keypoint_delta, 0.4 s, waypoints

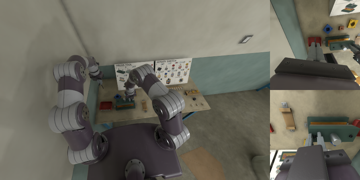R -37 757 414, 0 100 0, -95 0 -31, 19. L -299 607 493, 0 100 1, 98 1 -17, 4. Camera 885, 0 82 57, 100 0 0

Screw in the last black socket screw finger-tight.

R500500501482501492517501504 L500500500495500500504500499
